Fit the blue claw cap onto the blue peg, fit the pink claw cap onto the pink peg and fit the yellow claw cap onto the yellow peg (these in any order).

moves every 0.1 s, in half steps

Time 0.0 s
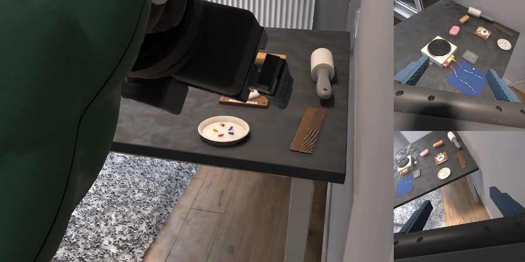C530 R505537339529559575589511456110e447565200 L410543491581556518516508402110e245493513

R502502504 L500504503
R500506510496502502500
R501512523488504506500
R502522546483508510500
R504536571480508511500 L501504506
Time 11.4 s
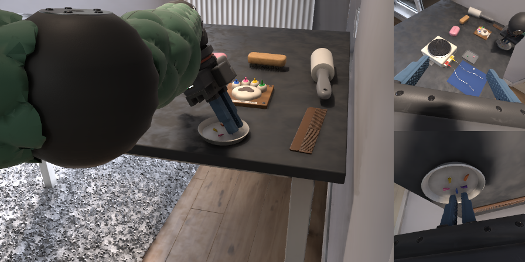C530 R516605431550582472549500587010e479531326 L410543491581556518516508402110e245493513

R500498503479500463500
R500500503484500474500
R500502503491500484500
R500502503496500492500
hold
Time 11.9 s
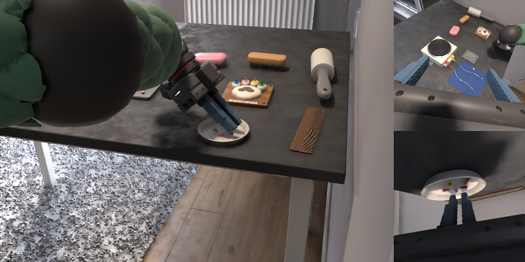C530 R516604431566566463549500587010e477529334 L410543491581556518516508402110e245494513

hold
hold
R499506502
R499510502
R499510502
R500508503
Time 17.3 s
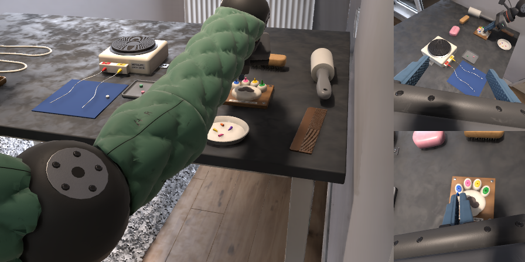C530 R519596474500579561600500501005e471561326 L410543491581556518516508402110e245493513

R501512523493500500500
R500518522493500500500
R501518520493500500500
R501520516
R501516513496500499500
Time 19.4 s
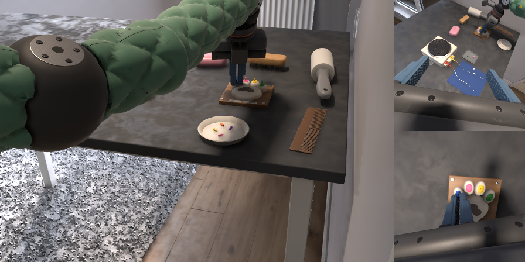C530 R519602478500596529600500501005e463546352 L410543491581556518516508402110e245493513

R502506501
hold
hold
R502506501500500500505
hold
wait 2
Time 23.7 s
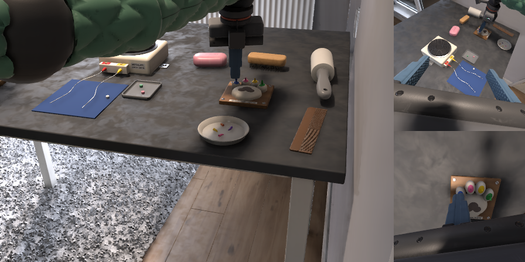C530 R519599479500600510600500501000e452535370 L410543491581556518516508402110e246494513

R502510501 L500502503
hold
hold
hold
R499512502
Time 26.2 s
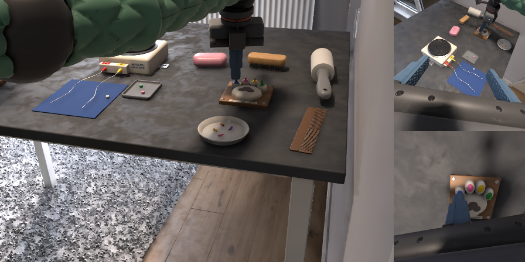C530 R519599479500600509600500501000e452535370 L410543491581556518516508402110e246494513

hold
R501508506
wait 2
R501500506
R501490506
R502480501
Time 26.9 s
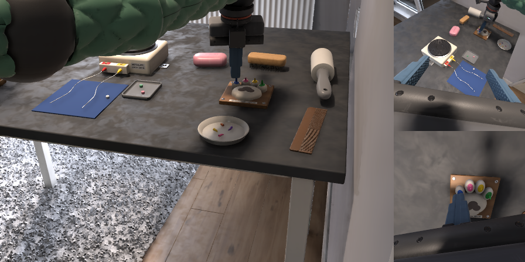C530 R519598479500600509600500501000e453535370 L410543491581556518516508402110e245493513

R502474494
R502476490
R501482488
R503492492
R502498497e515510479
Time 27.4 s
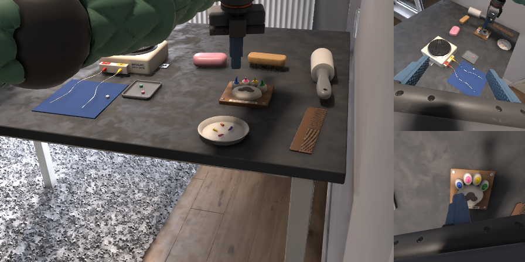C530 R519592476500600509600500501000e458534363 L410543491581556518516508402110e245493513

hold
R500504503
hold
hold
R504512508496500499500
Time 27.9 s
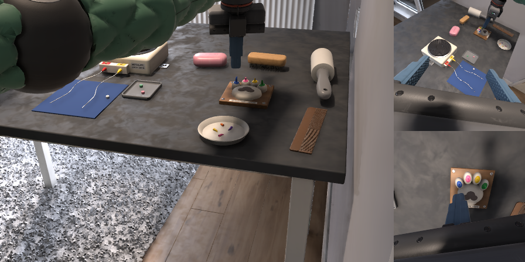C530 R519591476500600509600500501000e458535363 L410543491581556518516508402110e245493513

R504518512493500500500
R500526522
R501532523
R501532520
R502524514498500499500
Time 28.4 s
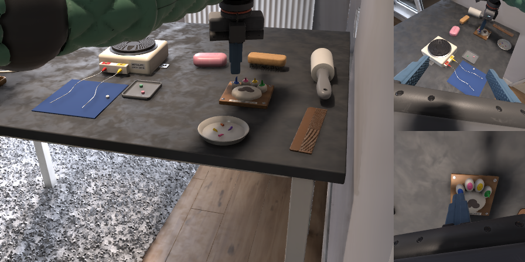C530 R519597479500600506600500501000e449533374 L410543492581556518516508402110e245493513

R504520508
R503516507
R504518505
R503518507
R503520507
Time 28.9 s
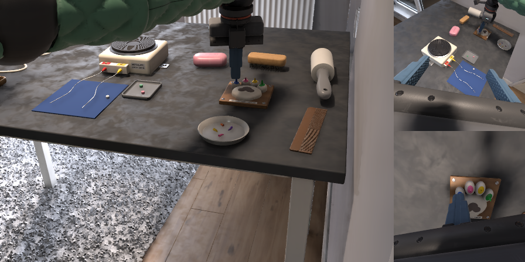C530 R519600480501600505600499501000e446532378 L410542491581556518516508402110e245493513

R503524507
R503526507
R501528506
hold
hold
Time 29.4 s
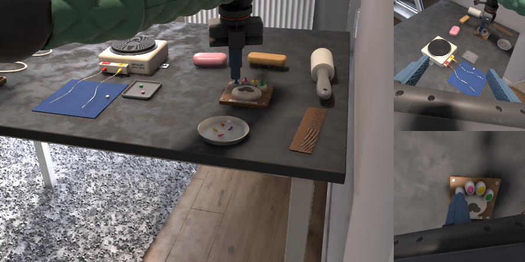C530 R519600480501600505600499501000e445532378 L410543491581556518516508402110e246494513

hold
hold
R503520507
R503514507
R501510506
R501506506
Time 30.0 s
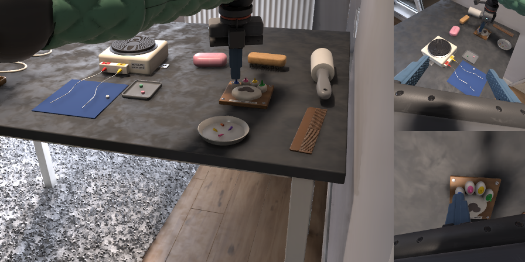C530 R519600480501600505600499501000e445532378 L410543492581556518516508402110e246494513

hold
R501506506
hold
hold
R500496500502506501500
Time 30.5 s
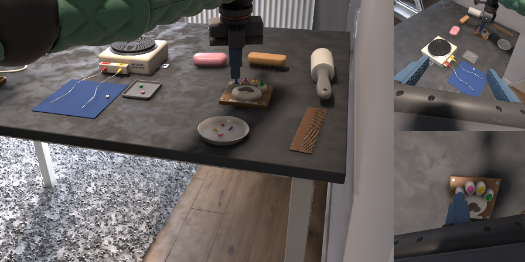C530 R519599480501600505600499501000e446533377 L410543491581556518516508402110e245493513

R497484493504516498500
R497482481507534493500
R490484473511550491510 L502504501
R487492466516560494500
R483494461519566497500
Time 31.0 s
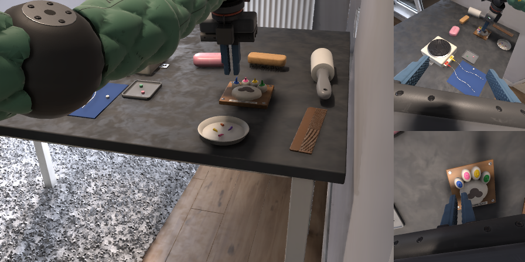C530 R516595474509599511595495468010e464540354 L410543491581556518516508402110e245493513

R483496459520568502500
R480498455523568506500e541552397
R482500453522566513500
R481504450523566519500
R483504451520564527500
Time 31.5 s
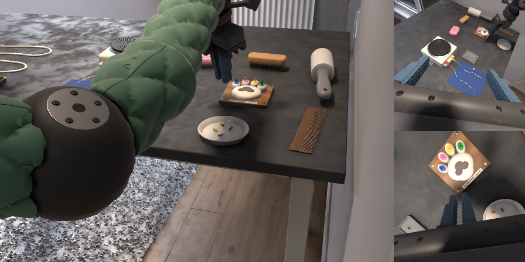C530 R511593462513596524560512420010e473552330 L410543491581556518516508402110e245493513

R484506450520562534500
R484506452519558540500
R484510452517558546500
R485510458512554552500
R490512459510552556500
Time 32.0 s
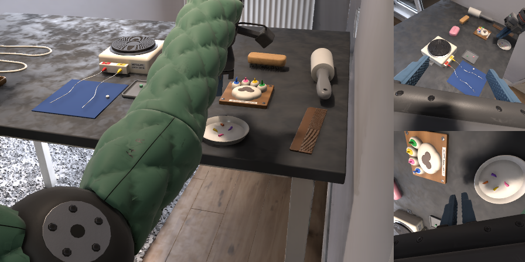C530 R507594449495593537503537407010e472567314 L410543491581556518516508402110e245493513

R491512464508548559500
R492514465502544563500
R492514473500540563500
R494518477497538567500e476548486
R497520481495534563500e476544493
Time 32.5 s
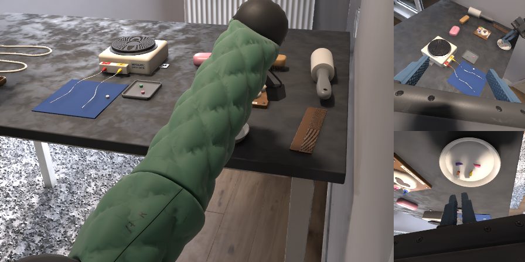C530 R505596441463580548449525418010e467579308 L410543491581556518516508402110e245493513

R500522483494526557500e478536497
R501522488495518543500
R499526492495512531500
R500520497497506515500
R500518500
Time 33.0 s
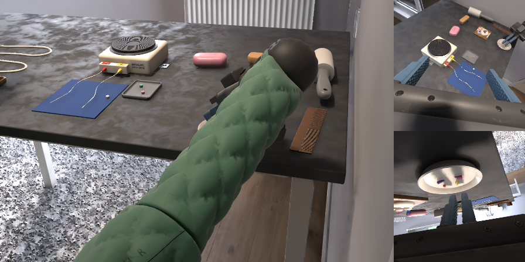C530 R504601437445565552431501427010e463585309 L410543491581556518516508402110e245493513

hold
hold
hold
R502510501
R502516501
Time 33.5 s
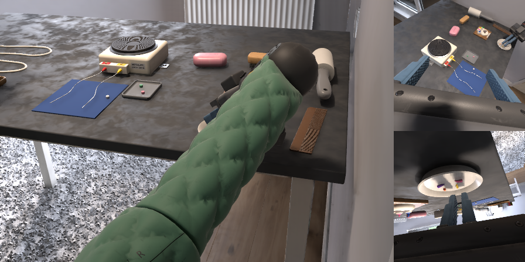C530 R504603437445566552432501427010e463585309 L410543491581556518516508402110e245493513

R500520500
R502518501
R502516501
R500512503
R500510503
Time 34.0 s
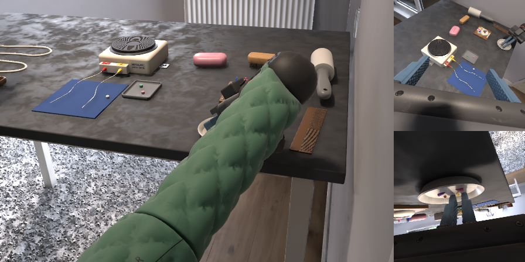C530 R504606437445566552432501427010e462586308 L410543491581556518516508402110e245493513

hold
hold
R500506503499500502497
hold
R502504501
R502504501498502499497
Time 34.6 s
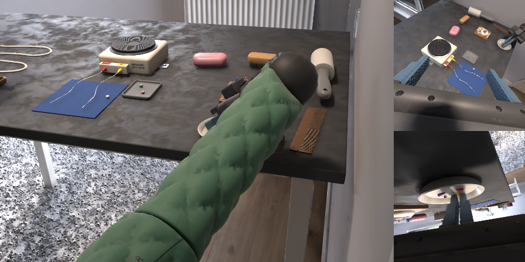C530 R504606437445565552431500427004e462586309 L410543491581556518516508402110e245493513

hold
R500504503500500500500
hold
hold
R503488507501498496500
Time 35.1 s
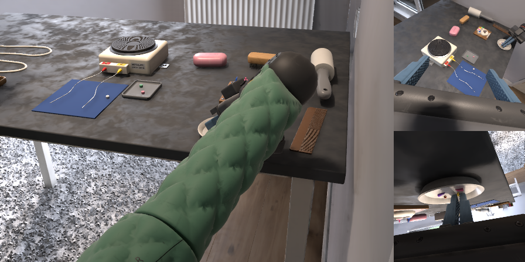C530 R504606437445565552431500427004e462586308 L410543491581556518516508402110e245493513

R505472511502496487500
R509466519503488468500
R510472524506478450500
R513474531506470436500
R513482531504468435500e521468498
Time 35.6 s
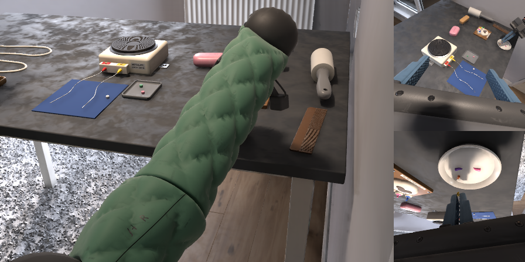C530 R507597442466581547451527417004e467578309 L410543491581556518516508402110e245493513

R510490521503480458500
R506500509501492484500
hold
hold
R509498519499484473500
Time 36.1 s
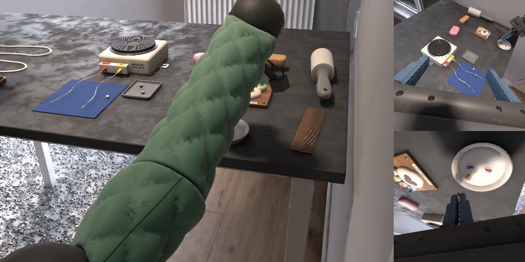C530 R508596444474585546461534414004e469576310 L410543491581556518516508402110e245493513

R516492536499468446500
R522488549497456434500
R528494551496454436500
R531494553498450437500
R533498555498448440500
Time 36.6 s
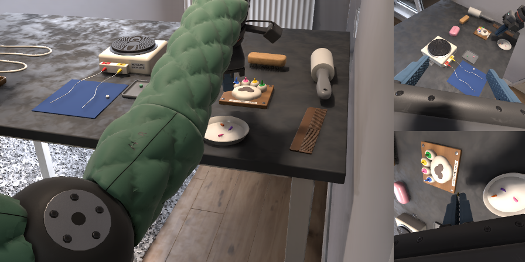C530 R514593456507591540520538410004e472564317 L410543491581556518516508402110e245493513

R534500553498446447500
R535502554498444447500
R534506553500444451500
R532508549500442454500
R527510538501446460500
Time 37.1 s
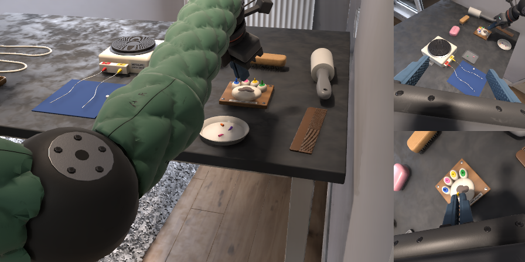C530 R523594468525585547573516434004e473557324 L410543491581556518516508402110e245493513

R521510532501452464500
R517512524502462472500
R512512518502474480500
R508514510501486488500
R504510508501492496500
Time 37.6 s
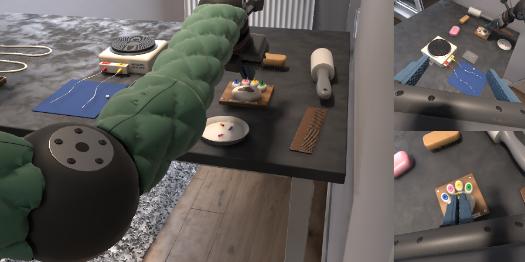C530 R526596473528579555589500455004e473556325 L410543491581556518516508402110e245493513

hold
R502506504500500500500
hold
R500504503
hold
R503504507
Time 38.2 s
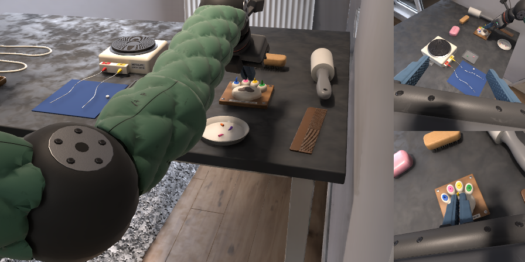C530 R526596473527579555590500456004e473556325 L410543491581556518516508402110e245493513

R506506512497500500500
R511510520494500501500
R513512524493500503500
R513516524493500503500
R510518521493500503500
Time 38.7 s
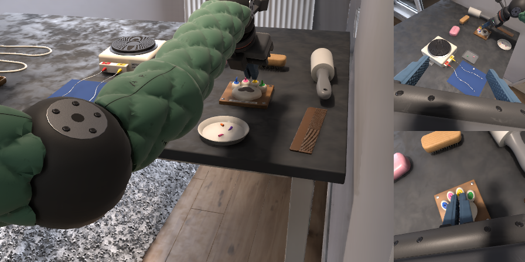C530 R528598478526582552590500456004e471554333 L410543491581556518516508402110e245493513

R508520513
R505516511497500500500
R505514506
R501508506499500502500
hold
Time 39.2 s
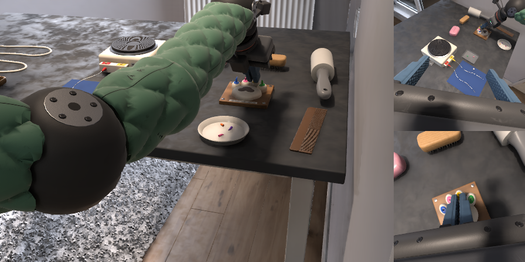C530 R529600479525583550590500456004e469553337 L410543491581556518516508402110e245493513

hold
R503508502497500500500
R503512502493500503500
R502512504485500507500
R500508503479500510500
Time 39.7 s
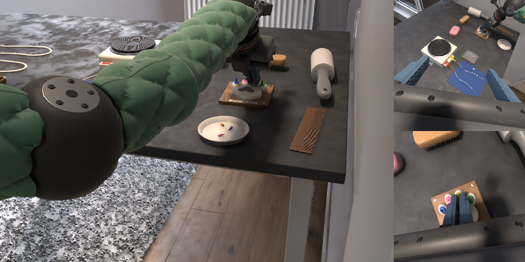C530 R529602479522587544590500456004e468552340 L410543491581556518516508402110e245493513

R502504501475500512500
R500506500475500512500
R500506503478500511500 L500504503
R500508503481500509500
R503508502487500505500
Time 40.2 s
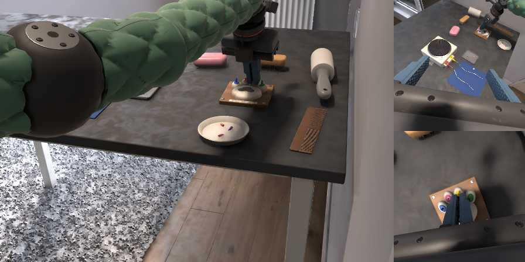C530 R529602479513595527590500456004e462544355 L410543491581556518516508402110e245493513

hold
hold
hold
R502506504500500500510
R502506504500500500506
hold
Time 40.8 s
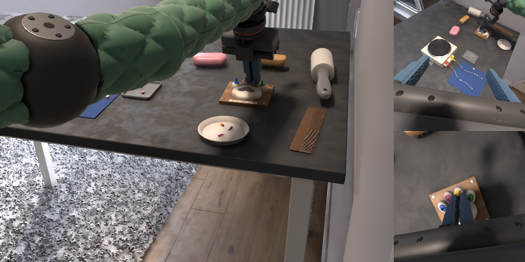C530 R529602479512596525590500456012e460542358 L410543491581556518516508402110e245494513

hold
R500504503
R500498503497500500500
R502492504496500502500
R501486506495500504500
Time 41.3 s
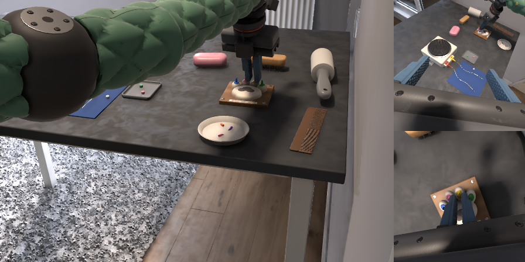C530 R529601479512596524590500456010e460541359 L410543491581556518516508402110e245493513

R503486502493502503500
R502488504493500503500
R503496507496500502500
hold
hold
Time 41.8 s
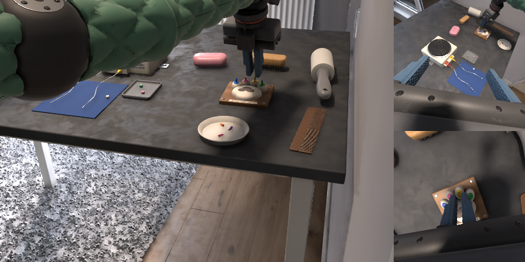C530 R529598479510597520590500456010e457537364 L410543491581556518516508402110e245493513

hold
R502504501
R500504503500500500490
R500500507503500500500
R500496514507500497500
R505496521512500494500
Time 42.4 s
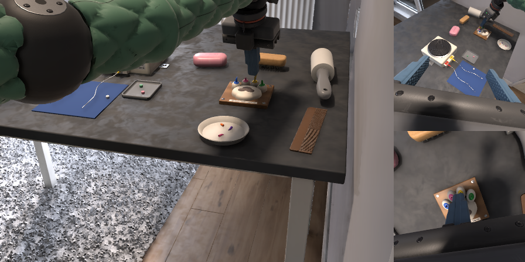C530 R529597480511597523590500456000e458538362 L410543491581556518516508402110e245493513

R512500525513500492500
R513504526509500494500
R510506524
R509510516
R506514509
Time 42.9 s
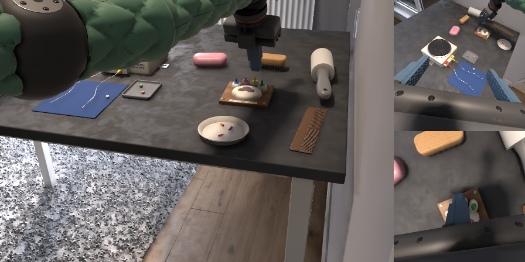C530 R531597485515595529590499456000e456537365 L410543491581556518516508402110e245493513

R503514502
R501512498
R501508496
R498504496
R498504496
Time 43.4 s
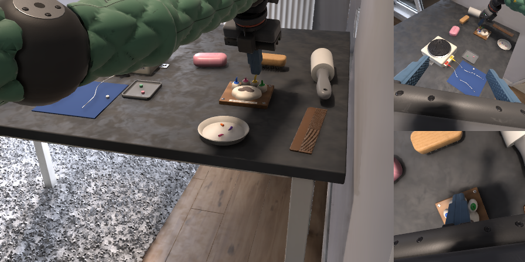C530 R531598484515595529590499456000e457539363 L410543491581556518516508402110e245493513

R497504498
hold
R502504501
R502500501
R502496504
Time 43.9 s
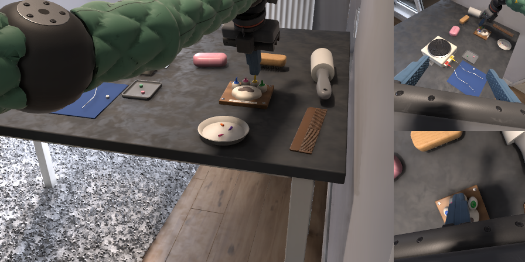C530 R530598483515595529590499456000e459540361 L410543491581556518516508402110e245493513

R502492504
R499492502
R495496489495500504500
R491502481491500506500
R493506483488500506500
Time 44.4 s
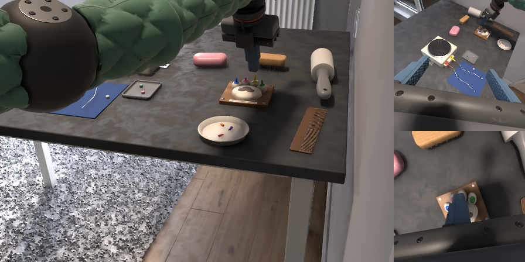C530 R529596481513596526590500456000e460539359 L410543491581556518516508402110e245493513

R495508489487500505500
R497506498489500505500
R499504502
hold
hold
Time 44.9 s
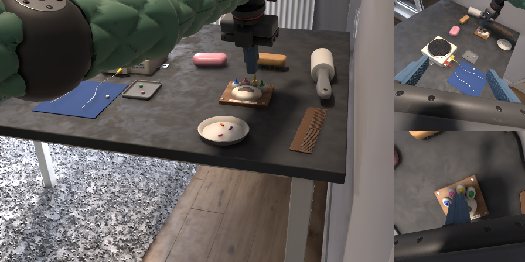C530 R528596479510598520590500456000e459537362 L410543491581556518516508402110e245494513

hold
hold
hold
R501506506
hold
hold
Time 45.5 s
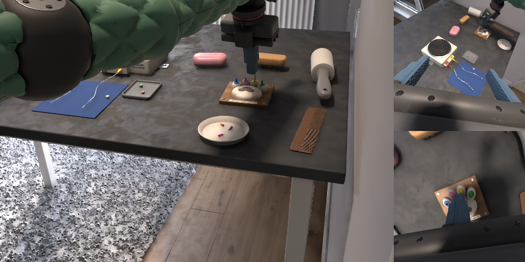C530 R528596479510597520590500456000e458537363 L410543491581556518516508402110e245493513

R503504502
hold
R504504505497500500500
R505506506492500504500
R505508511492500504500
R504508512
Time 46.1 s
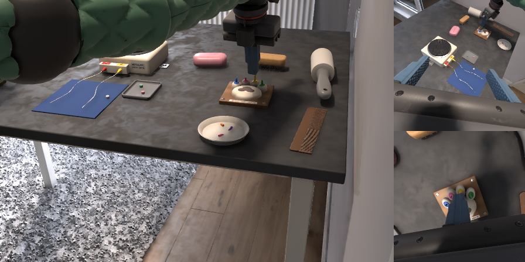C530 R529597480508598516590500456000e453534370 L410543491581556518516508402110e245493513

R506512509497500500500
R505514506
R504514505
R502512504
R502510504
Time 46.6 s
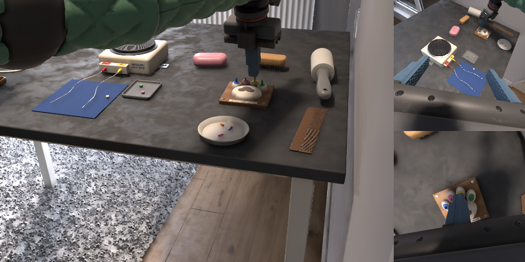C530 R529599480508598515590500456000e449533374 L410543491581556518516508402110e245494513

R500510503
R500510503
R500512503
R500516503
R500520503
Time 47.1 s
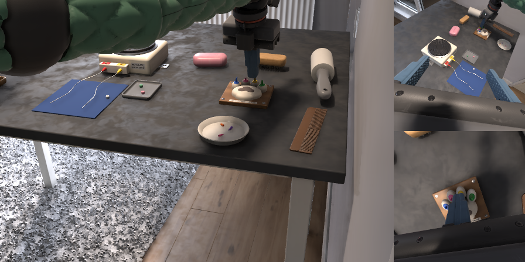C530 R529599480509598516590499456000e451534372 L410543491581556518516508402110e245493513

R502526504
R502530504
R500528503
hold
hold
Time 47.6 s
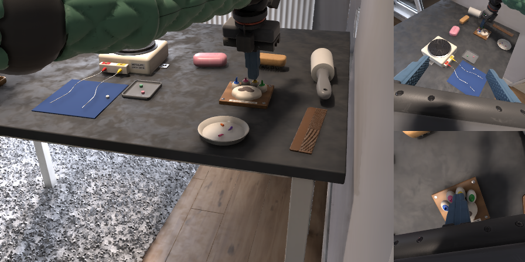C530 R529600480509598516590499456000e450534373 L410543491581556518516508402110e246494513

hold
R499524502
R499518502
R499512502
R499506502
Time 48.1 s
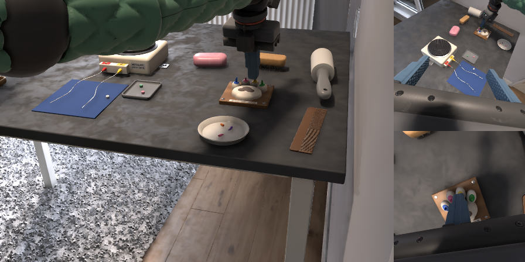C530 R529600480509598516590499456000e451534372 L410543491581556518516508402110e246494513

R500504503
R500506503
hold
hold
R497494493500502500500
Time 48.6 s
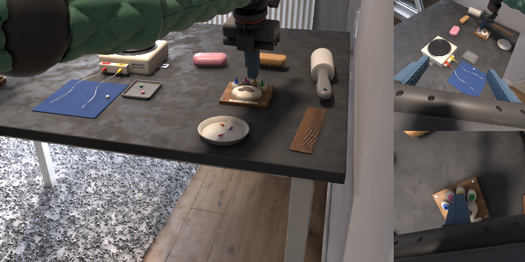C530 R529599480508598516590499456000e451534372 L410543491581556518516508402110e245494513

R493482483
R488478462504506498500
R480482452505510496500
R475488434505512496510e576540363
R463492423507512497500
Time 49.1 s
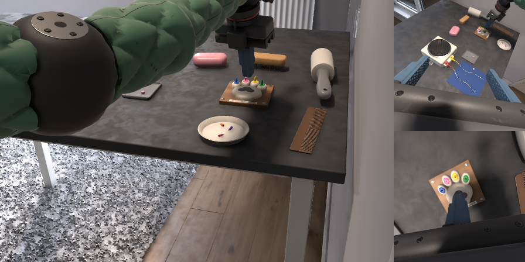C530 R524594470513598518587498450006e468541347 L410543491581556518516508402110e245493513

R459496405507514497500
R457502397507514497500
R456508396507512497500
R456516399507512497500
R458524403507514497500
